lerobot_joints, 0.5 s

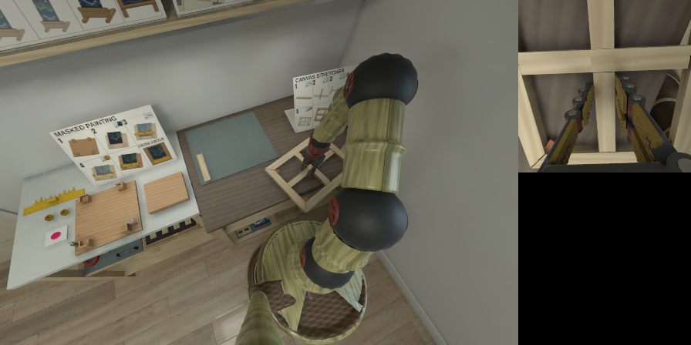R joints 22 14 42 104 -2 19 -136, 452 -172 25, 1 -2 -100, -90 -45 0, 29. Torso joints 259. Base. Camera 40 174 912, 46 -10 -88, -22 -98 0
{"j1.pos": 21.9, "j2.pos": 14.4, "j3.pos": 41.6, "j4.pos": 103.7, "j5.pos": -2.1, "j6.pos": 19.2, "j7.pos": -136.4, "grip.pos": 22, "t1.pos": 259.3, "forward.pos": 0.0, "left.pos": 0.0, "turn_left.pos": 0.0}

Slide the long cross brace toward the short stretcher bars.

{"j1.pos": 22.0, "j2.pos": 14.6, "j3.pos": 41.5, "j4.pos": 103.6, "j5.pos": -1.8, "j6.pos": 19.3, "j7.pos": -136.7, "grip.pos": 31, "t1.pos": 259.3, "forward.pos": 0.0, "left.pos": 0.0, "turn_left.pos": 0.0}
